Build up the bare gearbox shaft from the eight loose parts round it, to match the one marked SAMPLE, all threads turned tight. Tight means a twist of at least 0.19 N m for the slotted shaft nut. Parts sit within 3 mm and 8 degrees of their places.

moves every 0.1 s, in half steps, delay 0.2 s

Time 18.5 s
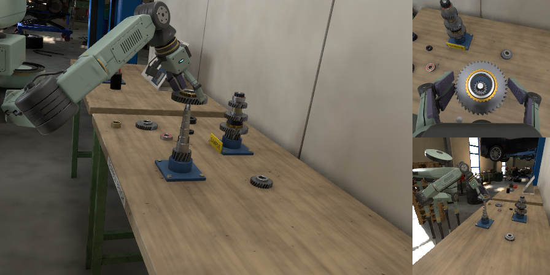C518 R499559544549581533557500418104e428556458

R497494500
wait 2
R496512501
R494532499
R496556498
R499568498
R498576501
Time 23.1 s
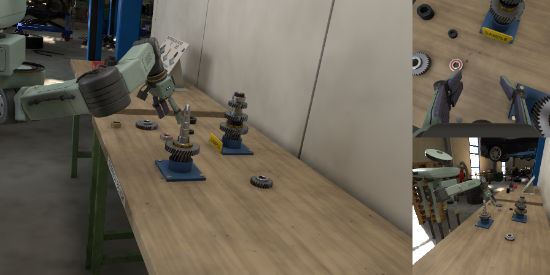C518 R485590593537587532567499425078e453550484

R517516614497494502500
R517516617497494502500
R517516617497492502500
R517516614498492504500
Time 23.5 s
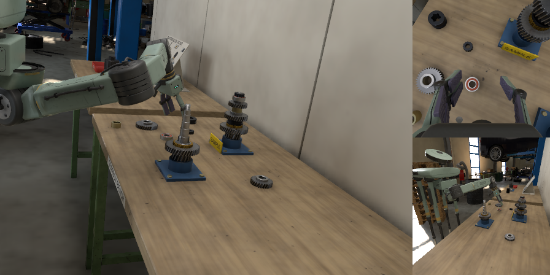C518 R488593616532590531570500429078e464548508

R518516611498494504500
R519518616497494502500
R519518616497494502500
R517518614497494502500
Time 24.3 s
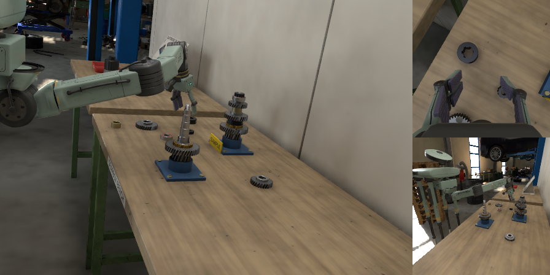C518 R495599660523593528576500435078e465554558

R507508540499498498500
hold
hold
hold
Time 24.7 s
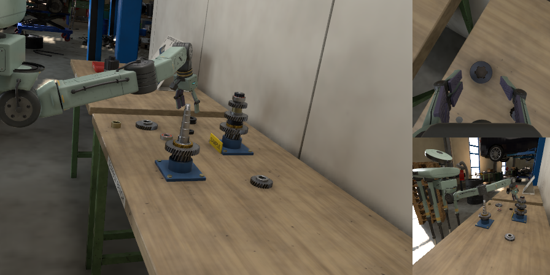C518 R497602678521594527578500438078e458558576

hold
R501500502
R501502502
R504512505
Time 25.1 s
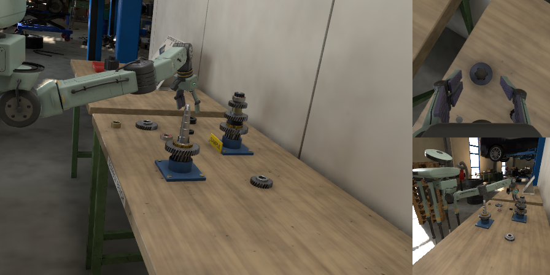C518 R498602678521594527579500438078e458558577

R506524508
R510536513
R511542512500500500489
R507536510
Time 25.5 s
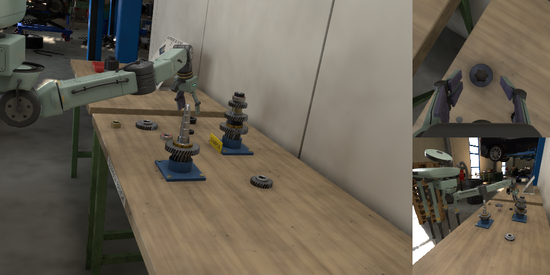C518 R498604679521594527579500438078e457560578

R506524508
R504512505
hold
hold
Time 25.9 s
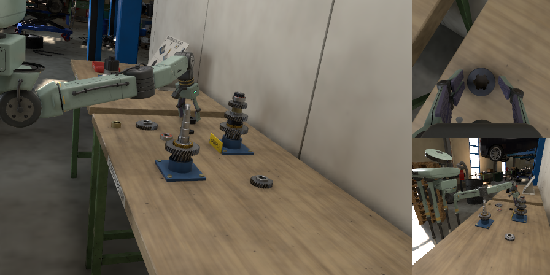C518 R500611681521594527579500438068e457563580

R499500498500500500479
hold
R500500500
hold
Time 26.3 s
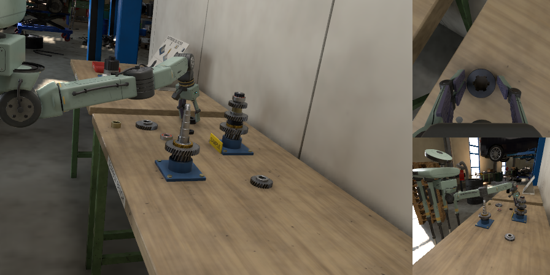C518 R500612682521594527579500438064e457564581

hold
hold
hold
hold
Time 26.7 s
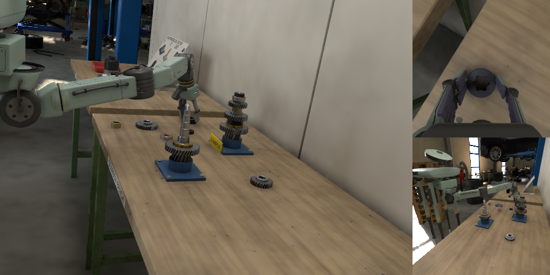C518 R500612682521594527579500438060e457564581

R502482499500502500500
R500462493500504500500
R499436471502508499500
R497422442502510499500
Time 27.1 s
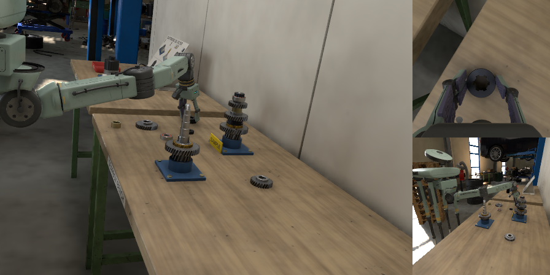C518 R500610681522594526578500438059e456563581

R500428413501512502500
R499442398500512503500
R499452388498512501500
R498454387498510501500
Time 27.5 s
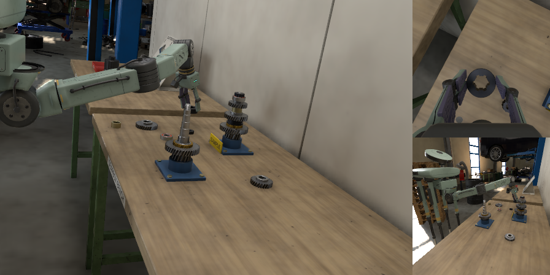C518 R500597669524594526573500432059e461555570

R497454385498510501500
R498454390500510503500e512486399
R498454390500512503500e511502404
R500454386498512501500e504498405
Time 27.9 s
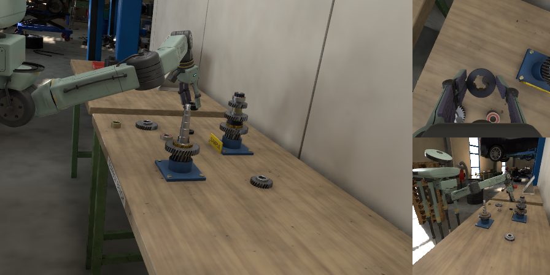C518 R500587646526594524568500427059e465547547

R498454387498512501500
R499454388498512501500
R498454390498510501500
R498452387498510501500
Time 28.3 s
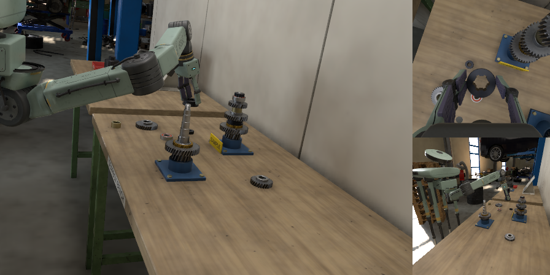C518 R499578623528594522562500421059e466546527

R498452387500512500500
R499454388498512501500
R499454388498512501500
R497454388498510501500
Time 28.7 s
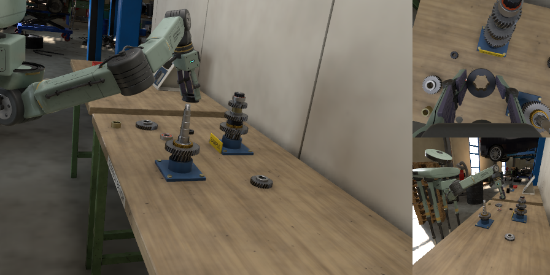C518 R499569600529594519555500416059e461543508

R497452385500512500500
R499454388500512500500
R499458388498512501500
R498466387498510501500
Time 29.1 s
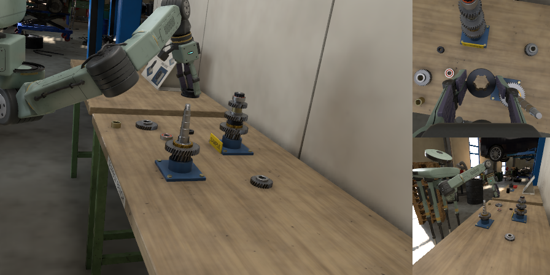C518 R499561580531594517549500413059e453541492

R499482384500510500500e445506429
R498498390500510500500e443510430
R499504411500510500500
R500504443
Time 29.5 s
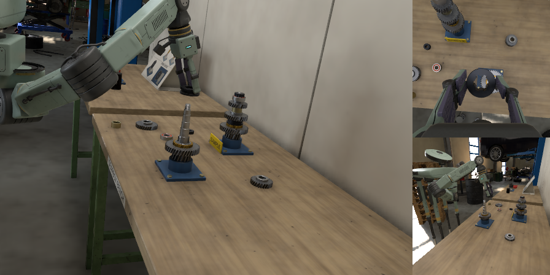C518 R498555554532594514542500409059e444541478

R500504473498504501500
hold
hold
R500498500
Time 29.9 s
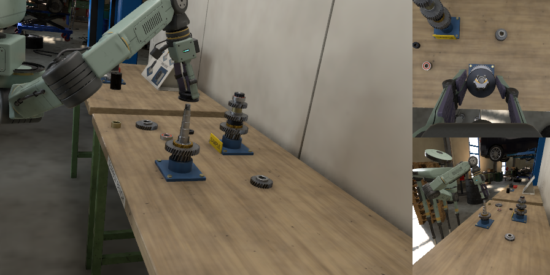C518 R498556544532594513538500408059e437544469

hold
hold
hold
R502500499
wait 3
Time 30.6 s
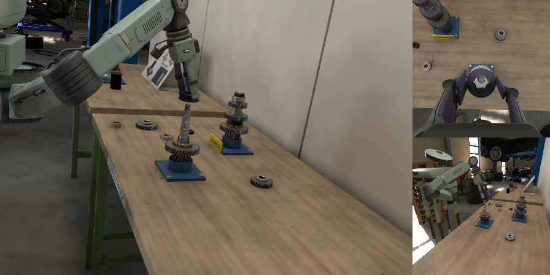C518 R498556544532594513538500407059e437544470

R498514501
R498532501
R499554498
R499568498501498502500
R500574500
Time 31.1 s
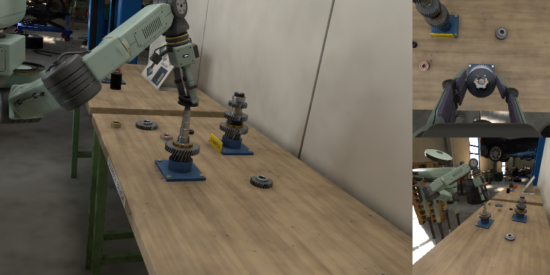C518 R498561544532594513538499407059e437545469

R500576500
R500566500
R499558498
R499540498
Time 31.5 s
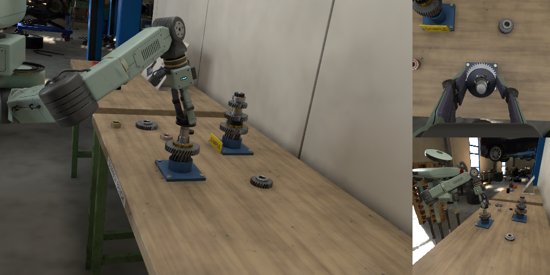C518 R498574544532594513539500408059e437554465

R497528500
R498518501
R500518500
R500516500
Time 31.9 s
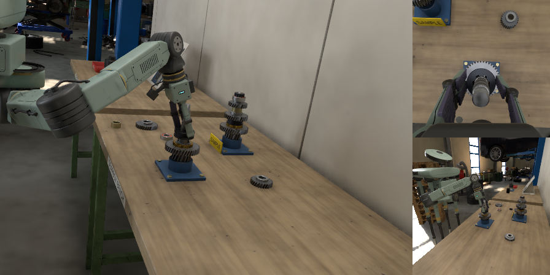C518 R498584544531594513539500408059e437559463

R500514500
R500508500
hold
hold
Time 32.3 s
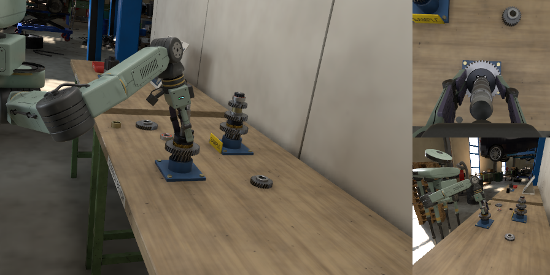C518 R498588544531594513539500408060e437561462

R499500498500502500515
hold
R500498500
R499496498
R486492495500498500500
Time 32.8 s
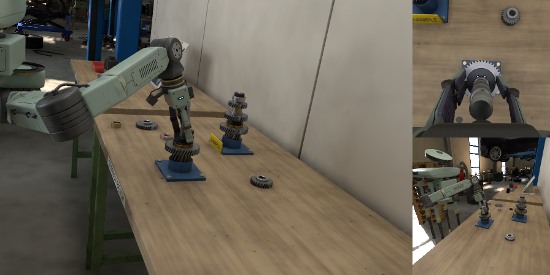C518 R498588544532594513538500407065e436561462

R472484489
R446468480
R425456483500498500530
R427470522498494504500
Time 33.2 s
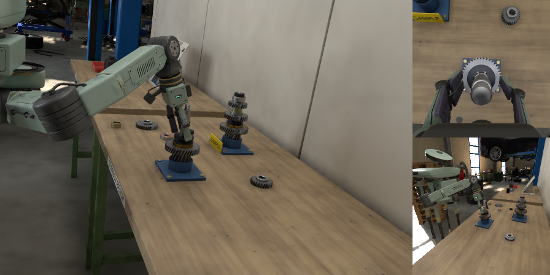C518 R496586543532594513538500408075e435560461

R443496567496488508500
R459518603496484511500
R471526609496482511500
R473528612496482511500
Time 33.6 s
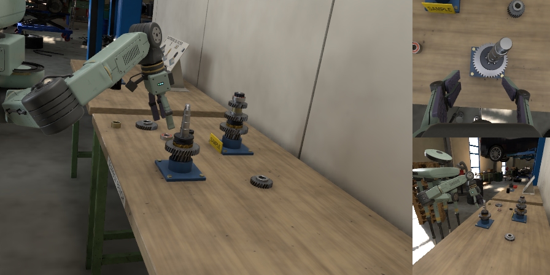C518 R482581547529595513542500409089e433556461

R473528612494482509500
R475528611494482509500
R473528612494482509500
R473530612494482509500
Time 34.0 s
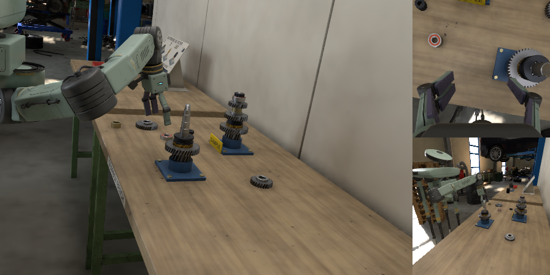C518 R477586566522597513552500414105e447551476

R473530612496482508500
R475528608496484508500
R475528611496484508500e536494613
R475528613493482508500
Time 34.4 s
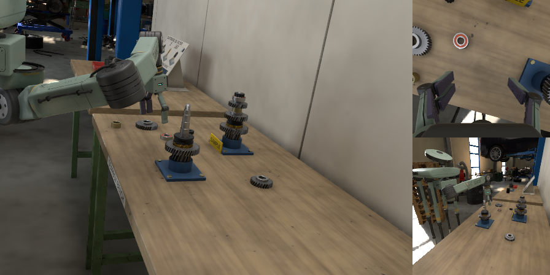C518 R471592589514598510562499422105e460548497

R475528611495482506500
R475528611495482506500
R475528611495484506500
R476528605494484505500
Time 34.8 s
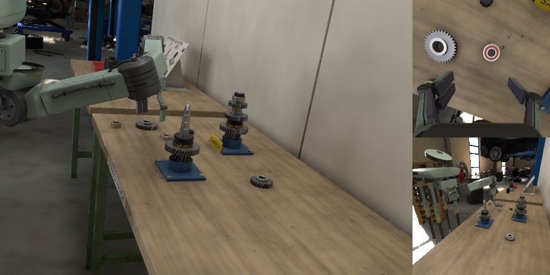C518 R466598615507600506572499431105e466548521

R478526601494484505500
R482520580496488505500
R489514553498492504500
R497508522500496500500
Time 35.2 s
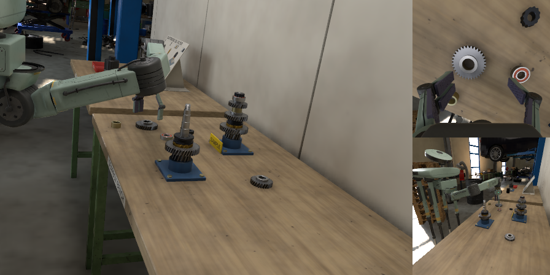C518 R461603634502600502579499438105e467551546

R499502508
hold
hold
R503512500
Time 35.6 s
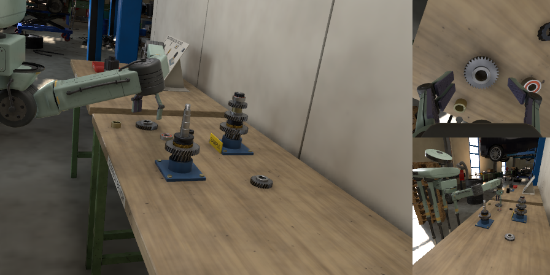C518 R459606644500600499582499443105e466553554

R503524500
R502538499
R500542497500500500488
R500536500
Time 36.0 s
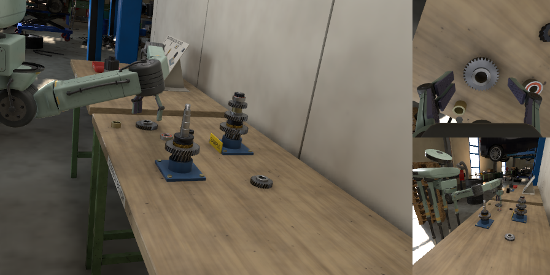C518 R459608644500600500582500443105e466554554

R500524500
R500512500
R500504500
hold
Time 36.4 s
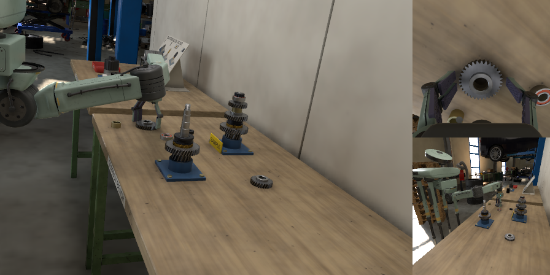C518 R459615644500600500582500442099e467557554

R500500500500500500479
R500500500
hold
hold
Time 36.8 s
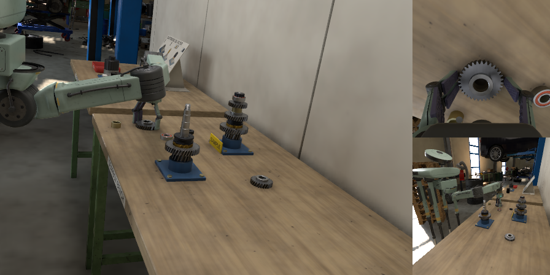C518 R459616644500600500582500443090e467558554

hold
hold
hold
hold
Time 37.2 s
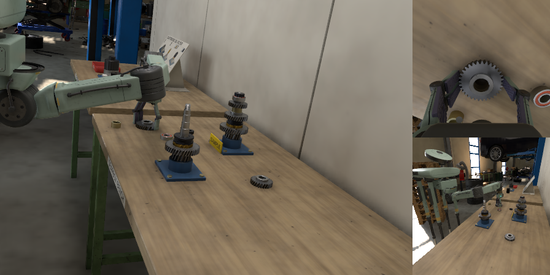C518 R459616644500600500582500443085e467558554

R502484499500502500500
R502464493500504500500
R508434477500510500500
R517412455500514500500
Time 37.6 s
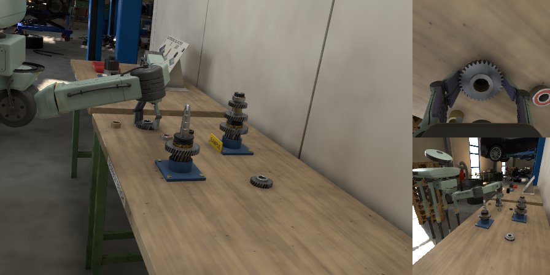C518 R459615643500600500582500442085e467557554

R528414430500514500500
R535428412500514500500
R537440405500514500500
R539438404500516500500
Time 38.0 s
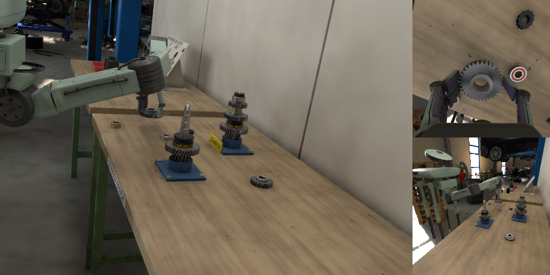C518 R463599633500600500576500435085e467550545

R536440404498516501500
R536440404498514501500e482472416
R537440405498514501500e479474418
R537438403500514500500e476476421
